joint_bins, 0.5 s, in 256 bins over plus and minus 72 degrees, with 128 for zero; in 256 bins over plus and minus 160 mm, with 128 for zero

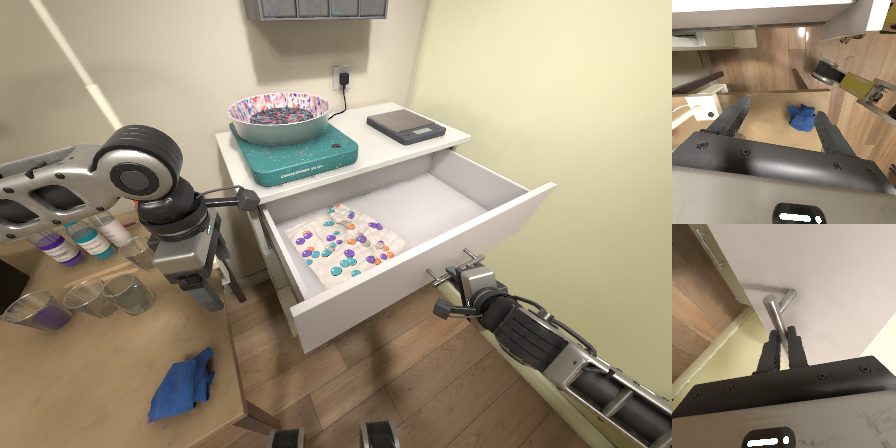R joints -25 50 -12 133 -11 -52 -47, 393 -293 832, 84 -7 -55, 54 25 80, 11. L joints 79 52 -76 127 88 -98 -7, 342 177 952, 0 -1 -100, -99 -16 0, 90. Torso joints 398. Base. Camera 121 -5 1275, 72 -5 -69, -7 -100 0

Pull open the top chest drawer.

121 130 132 131 127 130 130 80 129 124 128 127 129 127 132 208 128 128 128 128
